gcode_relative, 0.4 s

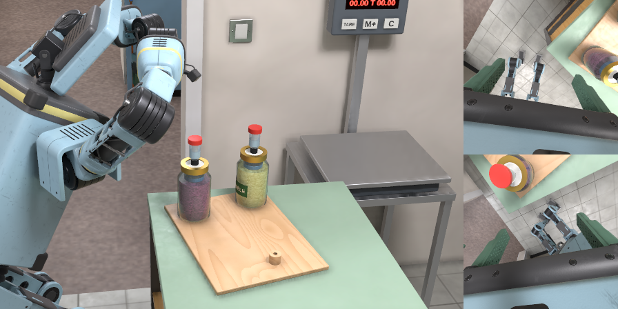R 309 -279 346, 0 1 -100, -69 -72 -1, 110. L 429 -54 304, 0 0 -100, 0 -100 0, 110. Base. Camera -682 -1596 1103, 61 64 -46, 74 -67 4

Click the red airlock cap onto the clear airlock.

M2
